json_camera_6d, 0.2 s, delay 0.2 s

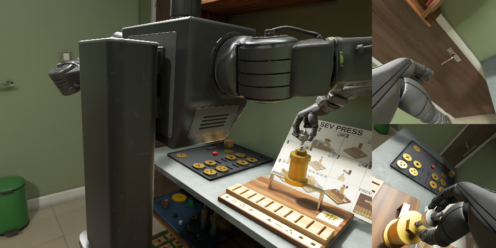R 390 40 816, -5 98 22, -40 -22 89, 33, tips 13 16 104, 20 62 105, 5 62 105, -8 34 53, -18 33 48. L -187 -239 1180, 11 85 52, -46 51 -73, 81, tips 13 10 103, 18 -89 104, 3 -90 105, -11 -90 102, -24 -88 86. Base. Camera 1304, 6 -97 -24
{"right": {"position": [0.390, 0.040, 0.816], "rotation": [-0.915, 0.046, -0.400, -0.400, -0.217, 0.890], "gripper": 0.033, "thumb": [0.013, 0.016, 0.104], "index": [0.020, 0.062, 0.105], "middle": [0.005, 0.062, 0.105], "ring": [-0.008, 0.034, 0.053], "little": [-0.018, 0.033, 0.048]}, "left": {"position": [-0.187, -0.239, 1.180], "rotation": [0.884, 0.160, -0.440, -0.456, 0.505, -0.733], "gripper": 0.081, "thumb": [0.013, 0.010, 0.103], "index": [0.018, -0.089, 0.104], "middle": [0.003, -0.090, 0.105], "ring": [-0.011, -0.090, 0.102], "little": [-0.024, -0.088, 0.086]}, "base": [0.000, 0.000, 0.000]}

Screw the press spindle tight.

{"right": {"position": [0.388, 0.038, 0.817], "rotation": [-0.752, 0.112, -0.650, -0.657, -0.218, 0.722], "gripper": 0.033, "thumb": [0.013, 0.016, 0.104], "index": [0.020, 0.062, 0.105], "middle": [0.005, 0.062, 0.105], "ring": [-0.008, 0.034, 0.055], "little": [-0.018, 0.033, 0.050]}, "left": {"position": [-0.187, -0.239, 1.181], "rotation": [0.884, 0.159, -0.439, -0.455, 0.506, -0.733], "gripper": 0.081, "thumb": [0.013, 0.010, 0.103], "index": [0.018, -0.089, 0.104], "middle": [0.003, -0.090, 0.105], "ring": [-0.011, -0.090, 0.102], "little": [-0.024, -0.088, 0.086]}, "base": [0.000, 0.000, 0.000]}
